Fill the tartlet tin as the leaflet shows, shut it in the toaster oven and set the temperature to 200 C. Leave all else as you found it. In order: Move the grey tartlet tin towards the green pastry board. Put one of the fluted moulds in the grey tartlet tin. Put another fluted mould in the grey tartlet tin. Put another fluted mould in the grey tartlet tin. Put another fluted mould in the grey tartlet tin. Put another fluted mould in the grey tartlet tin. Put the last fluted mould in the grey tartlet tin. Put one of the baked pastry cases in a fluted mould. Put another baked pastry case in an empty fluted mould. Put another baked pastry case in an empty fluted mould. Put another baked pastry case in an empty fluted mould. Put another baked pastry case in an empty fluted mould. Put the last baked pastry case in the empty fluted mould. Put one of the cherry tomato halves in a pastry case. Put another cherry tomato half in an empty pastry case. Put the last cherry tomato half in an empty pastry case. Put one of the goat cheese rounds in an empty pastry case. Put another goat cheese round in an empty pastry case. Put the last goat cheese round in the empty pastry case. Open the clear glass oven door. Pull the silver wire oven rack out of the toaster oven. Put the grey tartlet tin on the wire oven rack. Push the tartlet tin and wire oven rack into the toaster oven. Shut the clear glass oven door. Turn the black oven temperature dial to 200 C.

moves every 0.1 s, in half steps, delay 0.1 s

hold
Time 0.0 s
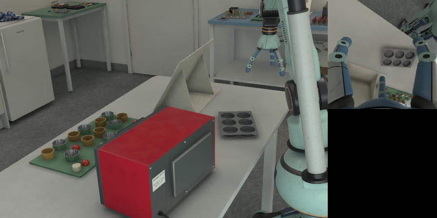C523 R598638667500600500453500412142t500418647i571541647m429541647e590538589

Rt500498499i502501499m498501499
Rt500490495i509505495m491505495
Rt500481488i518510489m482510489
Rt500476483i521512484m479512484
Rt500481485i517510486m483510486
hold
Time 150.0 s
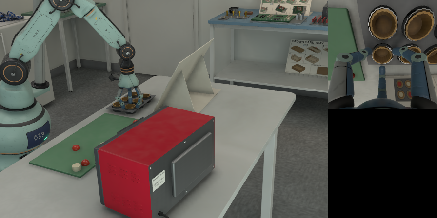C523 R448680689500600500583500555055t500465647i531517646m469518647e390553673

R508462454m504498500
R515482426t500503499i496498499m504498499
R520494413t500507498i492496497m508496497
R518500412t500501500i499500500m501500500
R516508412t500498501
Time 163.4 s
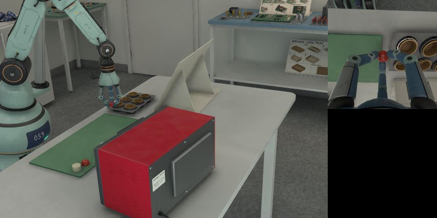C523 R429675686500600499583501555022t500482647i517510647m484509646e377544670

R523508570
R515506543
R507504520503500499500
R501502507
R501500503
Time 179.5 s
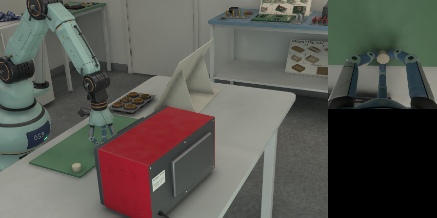C523 R429684600500600500584500555027t500481647i520511647m481511647e384557637

R501470503
R502442512
R504448543
R508470577
R510488597
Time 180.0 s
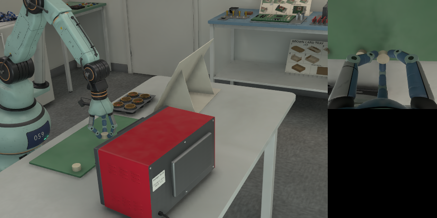C523 R430673612500600500584500555027t500481647i520511647m481511647e379550644

R510496603
R510500603
R510500603t500505498i494496497m506497497
R512500604i493495496m506496497
R511500606m507496497
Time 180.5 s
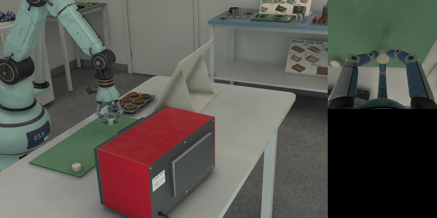C523 R433673637500600499584500555026t500481647i519511646m482511646e377546655

R509500605
R509500605t500506498i493496497
R512500604
R512500604
R510502603
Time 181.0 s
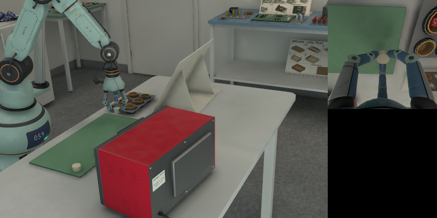C523 R436673669500600499584501555026t500481647i519511646m482511646e378545664

R512500604
R512500604
R509502605
R510502603
R511504601
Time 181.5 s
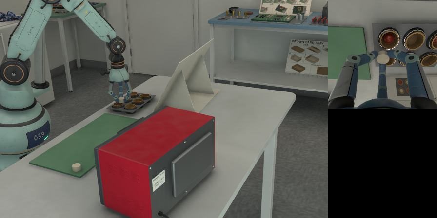C523 R438673695500600499584501555026t500481647i519511646m482511646e383548675

R510506588
R506508569
R503506545
R504502521t500505498i494496498m505497498
R501500507t500504498i495497498m504498498
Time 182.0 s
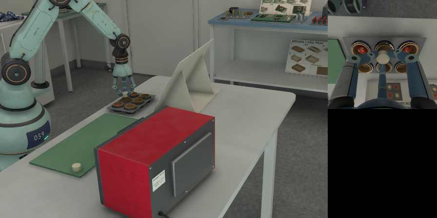C523 R440675712500600499584500555026t500481647i519511646m482511646e386551682

hold
hold
R500500500
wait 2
R500512500
R500522500
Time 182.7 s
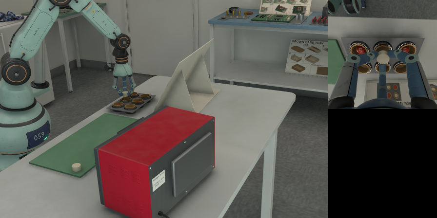C523 R440676712500600500584500555027t500481646i520511646m481511646e387551682

R502520501
R500514500t500503499i496497498m503498499
R500508500t500501500i499499500m501499500
Rt500499500i501501500m499501500
Rt500497500i503502500m497502500
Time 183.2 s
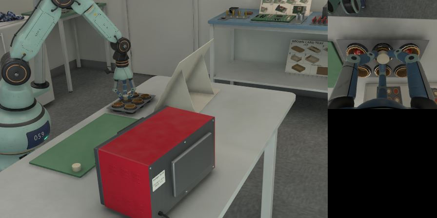C523 R440679712500600500584500555028t500480647i520511647m481512646e389553683

Rt500496500i504502500m496502500
hold
Rt500496500i501500500m499500500
hold
Ri499500500
hold
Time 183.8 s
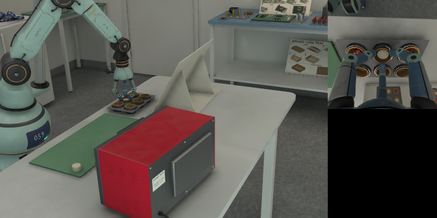C523 R440679712500600500584500555037t500474647i523513647m478513646e389553683

hold
R498478484t500496500i503502500m496502500
R495458464
R492468434
R489488409
R489498399
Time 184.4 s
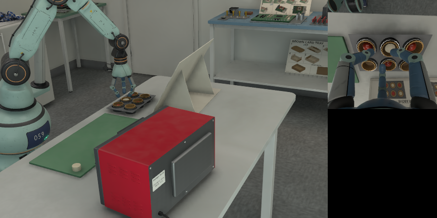C523 R439673702500600500583500555044t500470647i526515647m474515646e383548676

R488500396
R488500398
R489500399
R490500397
R489500399
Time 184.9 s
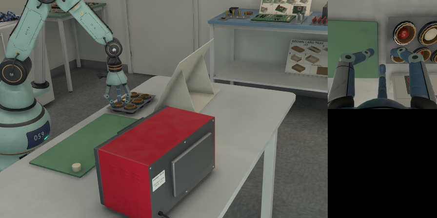C523 R436673673500600501584500555044t500470647i526515647m474515647e378545665

R489500399
R488500398
R488500398
R488500398
R489500399
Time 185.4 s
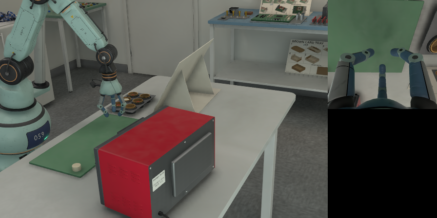C523 R432673642500600501583499555044t500470647i526515647m474515647e376545656

R490500397
R488502396
R488500398
R488500398
R489502399
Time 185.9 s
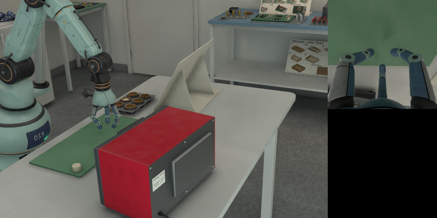C523 R429673617500600501583499555044t500470647i526515647m474515647e377548646

R489508399
R489512400
R491516416
R491518436
R495514459
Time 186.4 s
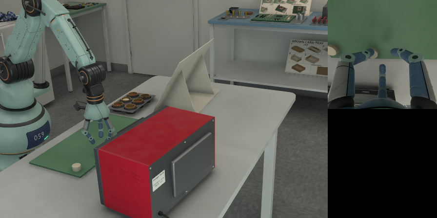C523 R427676592500600501584499555044t500470647i526515647m474515647e380555634

R498508480
R500504494
hold
hold
R500500500
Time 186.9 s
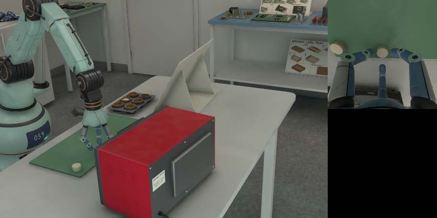C523 R426678588500600500584500555044t500470647i526515647m474515647e381557633

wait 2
R500514500
R500526500
R500528500
R500522500
hold
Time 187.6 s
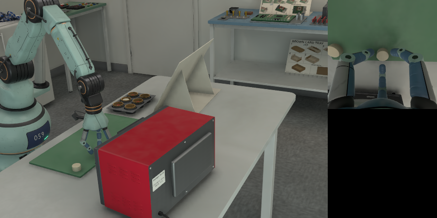C523 R426683587500600500584500555044t500470647i526515647m474515647e383559631

R500504500
Rt500507500i495497500m505497500
R500500500t500513500i489494500m510494500
Rt500513500m510494500
Rt500512500i489494500m511494500
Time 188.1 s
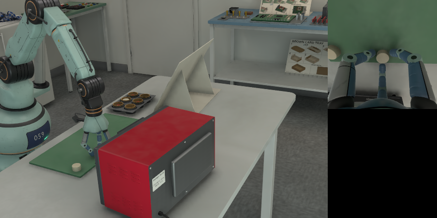C523 R426684587500600500584500555028t500480647i519512647m481511647e383559631

Rt500502498i497498498m502499499
Rt500505496i493495495m505497496
Rt500506495i492494494m506496495
Rt500504498i495496497m504498497
hold
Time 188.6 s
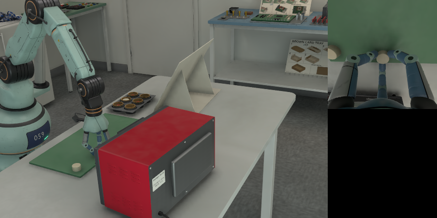C523 R426684587500600500584500555026t500480646i519511646m481511646e383559631

hold
R501470503m504498499
R503442510
R511446543
R520470577
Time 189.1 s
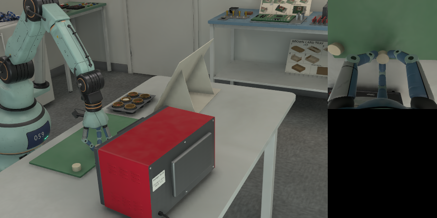C523 R427676589500600500584500555027t500480647i519511646m481511646e380554636

R526488595
R530496601
R530498603
R528500602t500505498i494495497m505498498
R529500605t500506498m506497498
